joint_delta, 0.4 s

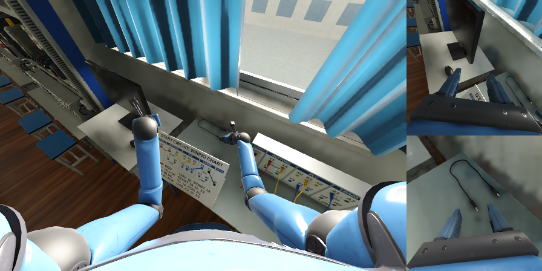R joints 4 18 73 -155 52 -37, 689 -180 70, 64 29 -71, 41 -91 0, 60. L joints -9 16 134 156 98 14, 574 226 382, 77 28 -57, 34 -94 0, 60. Torso joints 708. Base. Camera 105 -4 847, 61 -3 -79, -5 -100 0

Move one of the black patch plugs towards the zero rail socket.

R493525443506467491482 L500500499500499500500 B500500500
